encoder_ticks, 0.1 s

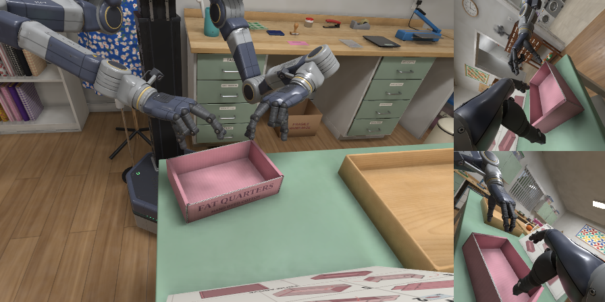R joints 50 97 -108 101 -16 -7 111, 578 -67 939, 45 40 -80, 58 55 60, 96, tips 15 -12 123, 24 106 124, 7 107 125, -10 40 66, -22 39 59. L joints 12 51 -5 75 62 -96 -76, 595 109 922, 37 -30 -88, -2 94 -34, 96, tips 15 12 123, 23 -106 124, 6 -106 126, -10 -40 66, -22 -39 60. Torso joints 470. Base. Camera 1032 -237 1310, -68 36 -64, 41 91 8
2619,3155,825,3199,1865,1968,3315,96,15,-12,123,24,106,124,7,107,125,-10,40,66,-22,39,59,2183,2623,1995,2896,2753,954,1182,96,15,12,123,23,-106,124,6,-106,126,-10,-40,66,-22,-39,60,470,0,0,2048

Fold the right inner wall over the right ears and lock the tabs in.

2704,3118,851,3309,1843,1892,3288,96,15,-13,122,24,106,125,7,107,125,-10,40,66,-21,39,59,2184,2518,2062,3062,2785,986,1341,96,15,12,123,23,-106,125,6,-106,126,-10,-40,67,-21,-39,60,470,0,0,2048
